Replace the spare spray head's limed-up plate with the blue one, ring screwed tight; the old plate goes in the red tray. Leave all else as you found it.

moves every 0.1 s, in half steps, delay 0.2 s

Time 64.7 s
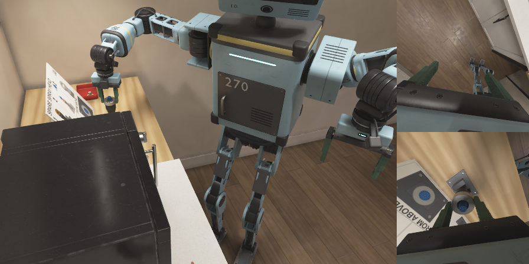C537 R411681542500600500598500479050e446612610 L599629393500600500413500549110e662570437

R500500500500608500500e501504502
R500500500500608500500
R500500500500610500500
R500500500500610500500
R502500499500608500500e500504500
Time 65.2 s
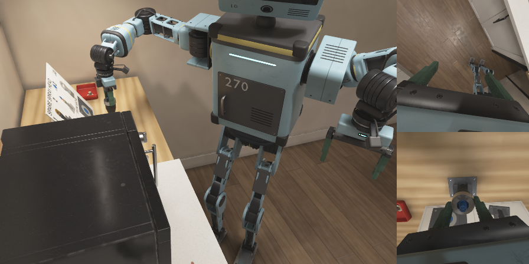C537 R411681542500600500533500406050e446612610 L599629393500600500413500549110e662570437

R502500499500608500500
R502500499500610500500
R502500499500610500500e500504500
R502500499500608500500
R502500499500608500500
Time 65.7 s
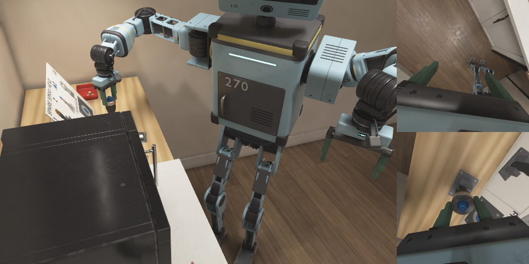C537 R411681542500600500437500423050e446612610 L599629393500600500413500549110e662570437

R502500499500608500500
R500500497500600500500e499506498
R500500497500564500500
R499500498500524500500
hold
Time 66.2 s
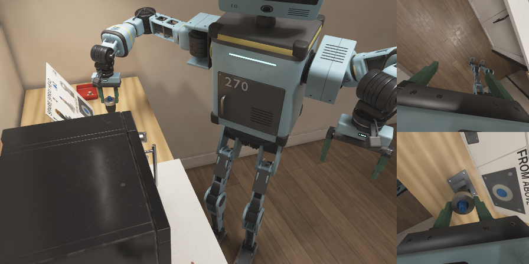C537 R411681543500600500400500507050e446613610 L599629393500600500413500549110e662570437

hold
R499500498500496500513
R500500497500486500500
R500500500500448500500
R500500500500412500500
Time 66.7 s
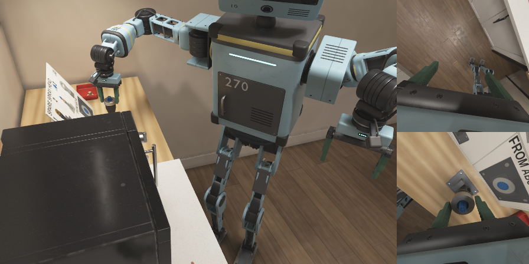C537 R411681542500600500400500507063e446612610 L599629393500600500413500549110e662570437

R500500500500394500500e499502498
R500500500500392500500
R498500501500392500500
R501500502500392500500e500500500
R500500500500392500500
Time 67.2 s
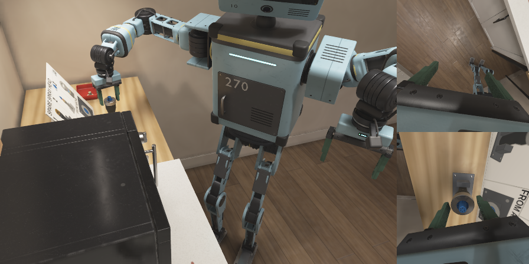C537 R411681542500600500435500424063e446612610 L599629393500600500413500549110e662570437

R500500500500390500500
R500500500500390500500e500502500
R499498498500392500500
R500500500500392500500
R500502500500392500500e501500502
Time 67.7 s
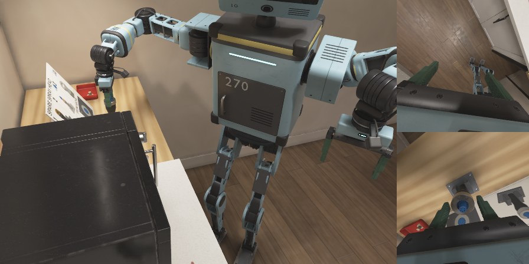C537 R411681542500600500530500405063e446612610 L599629393500600500413500549110e662570437

R500500500500392500500
R500500500500390500500
R500500500500390500500e501502502
R500500500499392498500
R500498500499392498500
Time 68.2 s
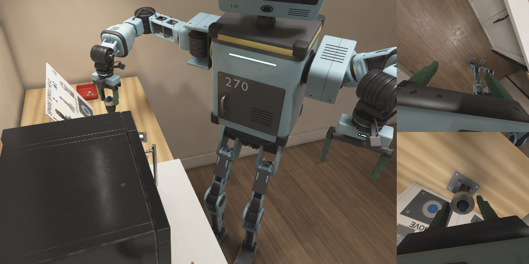C537 R411681542500600501597500476063e446612610 L599629393500600500413500549110e662570438

R500500500500392500500
R500500500500392500500e501502502
R500500500500390500500
R500500500500392500500
R500500500500400500460e500502500
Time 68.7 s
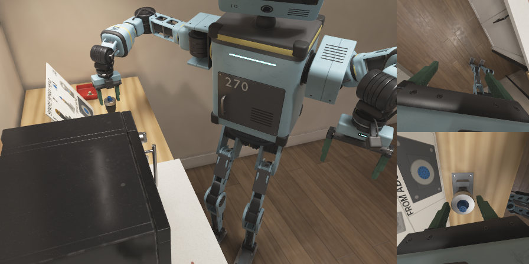C537 R411681542500600500572500570063e446611610 L599629393500600500413500549110e662570437

R500500500500440500460
R500500500500490500460
R500500500500546500490
R500500500500586500490
R500500500500604500490e500502500
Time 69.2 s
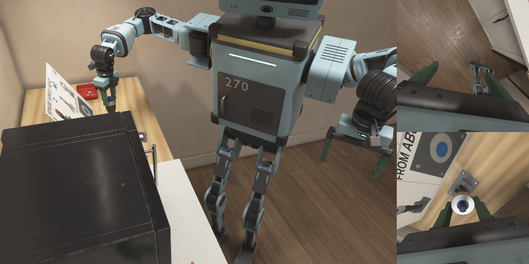C537 R411681542500600500546499589050e446611610 L599629393500600500413500549110e662570437

R500500500500608500500
R500500500500608500500
R500500500500608500500e501504502
R500500500500608500500
R500500500500608500500
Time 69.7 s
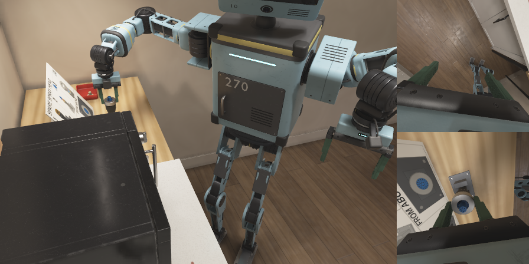C537 R411681542500600500599500510050e446612610 L599629393500600500413500549110e662570437

R500500500500608500500
R500500500500608500500e500504500
R500500500500608500500
R500500500500608500500
R500500500500608500500e500502500
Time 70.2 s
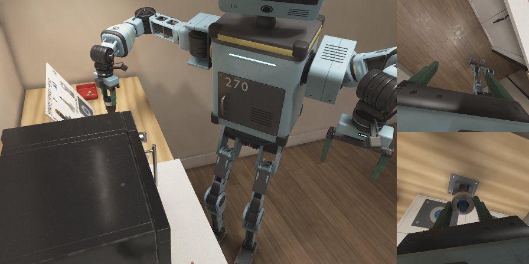C537 R411681542500600500561500421050e446612610 L599629393500600500413500549110e662570437

R500500500500608500500
R500500500500606500500
R500500500500608500500e499504498
R500500500500608500500
R500500500500608500500
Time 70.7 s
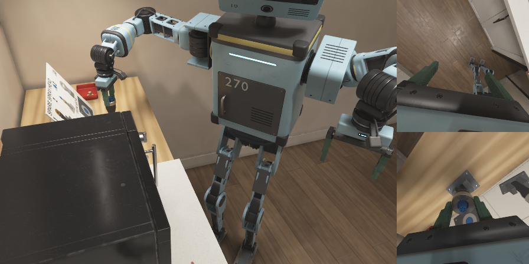C537 R411681542500600500466500406050e446612610 L599629393500600500413500549110e662570438

R500500500502608499500e499502498
R500500500500600500500
R500500500500562500500
hold
R500500500500504500500
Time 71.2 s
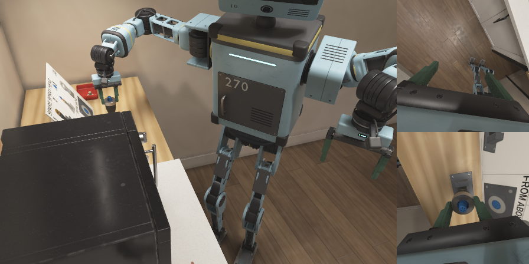C537 R411681542500600500406500465050e446612610 L599629393500600500413500549110e662570437

hold
R500500500500506500500
R500500500500528500500
R499500498500550500500
R499500498500558500500e498506497
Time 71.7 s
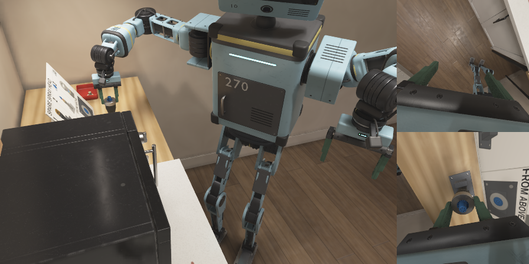C537 R411681542500600500403500474050e446612610 L599629393500600500413500549110e662570437

R499500498500556500500
R500500503500540500500
R500500503500520500500
hold
hold
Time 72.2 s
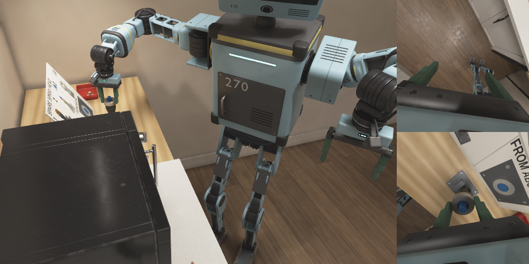C537 R411681542500600500400500509050e446612610 L599629393500600500413500549110e662570437

R500500500500500500513
R500500500500492500500
R500500500500458500500
R500500500500422500500
R500500500500406500500e500502500
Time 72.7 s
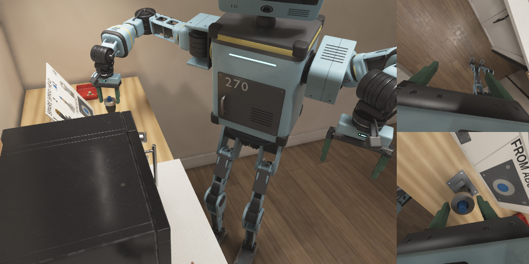C537 R411681542500600500400500496063e446612610 L599629393500600500413500549110e662570437

R500500500500406500500
R500500500500406500500
R500500500500404500500e500502500
R500500500500402500500
R500500500500404500500
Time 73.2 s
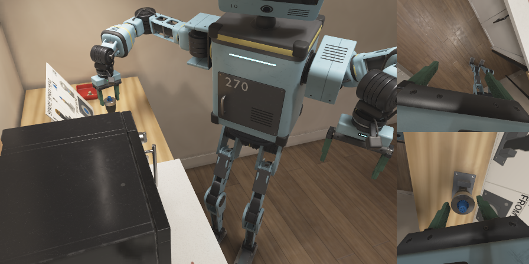C537 R411681542500600500448500415063e446612610 L599629393500600500413500549110e662570437

R500500500500404500500
R500500500500404500500e500502500
R500500500500404500500
R500500500500410500460
R500500500500446500460
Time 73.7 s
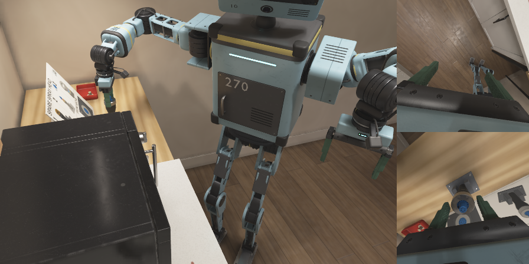C537 R411681542500600500526500403063e446612610 L599629393500600500413500549110e662570437

R502500499500490500460
R500500500500522500490
R500500500500536500490e500506500
R500500500500528500490
hold
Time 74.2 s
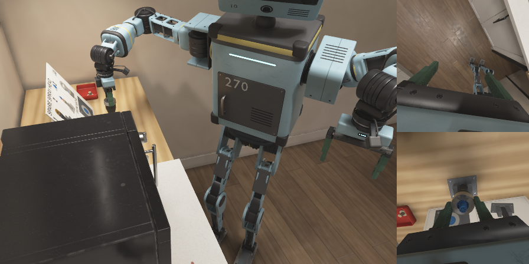C537 R411681542500600501537500407051e446612610 L599629393500600500413500549110e662570437

hold
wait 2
R500500500500518500500
R500500500500528500500
R500500500500520500500
hold
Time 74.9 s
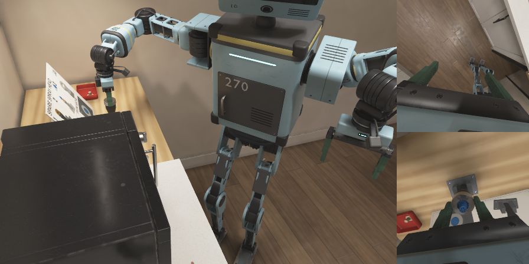C537 R411681542500600500527500404051e446612610 L599629393500600500413500549110e662570437

R500500500500504500500
hold
R500500500500502500523
hold
hold
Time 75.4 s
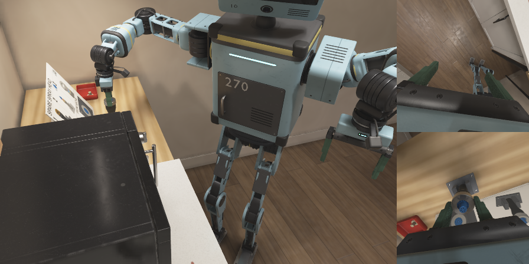C537 R411681542500600500521500402052e446612610 L599629393500600500413500549110e662570437

hold
R500496500
R500474500
R502448499
R510430500500496500500
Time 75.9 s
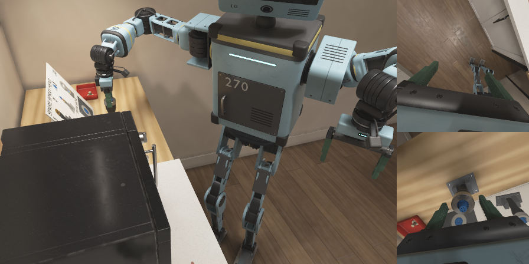C537 R411679542500600500521500402073e446612610 L599629393500600500413500549110e662570437

R519422503500492500500e511504512
R538424505500482500500
R551434506500476500500
R549452507500478500500
R537468504500484497500
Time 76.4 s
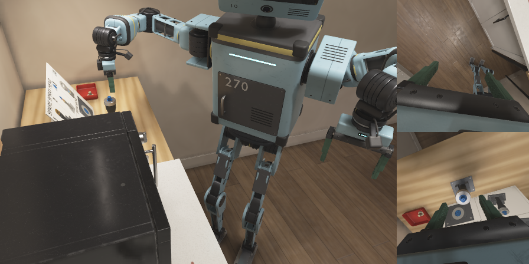C537 R418660543499600500532500405073e450612614 L599629393500600500413500549110e662570437

R518484502500490497500
hold
R500500500500500500500
hold
hold
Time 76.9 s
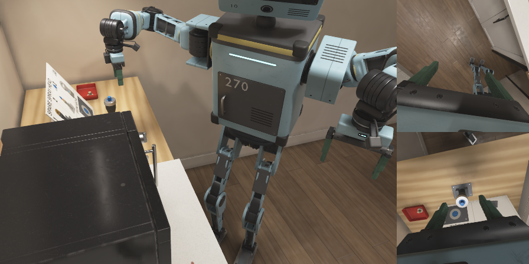C537 R423655544500600500540500408073e451612615 L599629393500600500413500549110e662570437

hold
hold
hold
hold
hold
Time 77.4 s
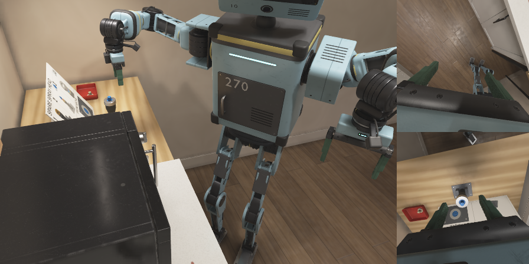C537 R423655544500600500540500408073e451612615 L599629393500600500413500549110e662570437

hold
hold
hold
hold
hold
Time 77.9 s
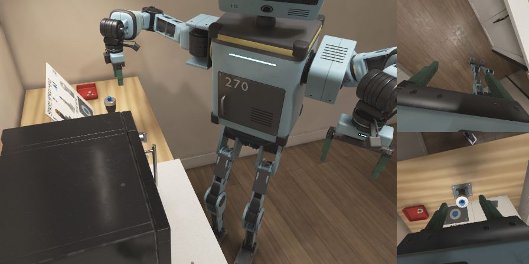C537 R423655544500600500540500408073e451612615 L599629393500600500413500549110e662570437

done
